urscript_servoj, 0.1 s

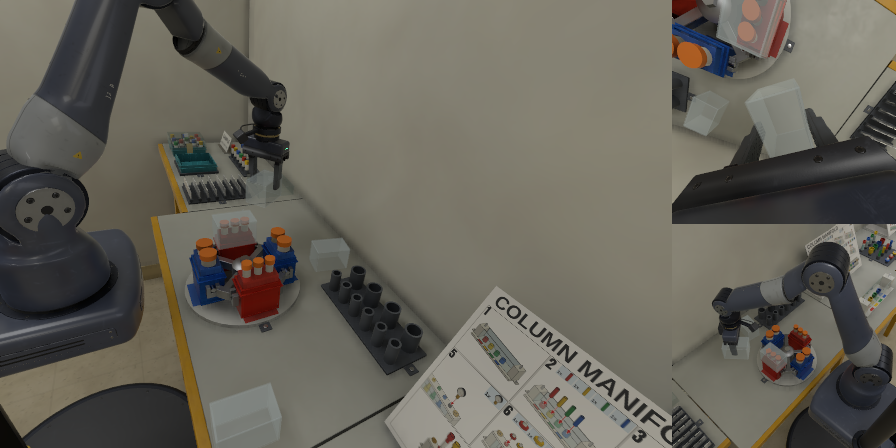R joints -24 37 82 0 61 -16, 495 197 991, 0 1 -100, -65 76 0, 59. Torso joints 540. Base. Camera 195 -583 1363, 50 70 -50, 85 -50 15
servoj([-0.4225, 0.6474, 1.4282, 0.0051, 1.0603, -0.2857])
rq_move(118)
set_torso([0.540])
set_base([0.000, 0.000, 0.0000])

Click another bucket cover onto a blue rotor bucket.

servoj([-0.3537, 0.5815, 1.4804, 0.0022, 1.0791, -0.5087])
rq_move(139)
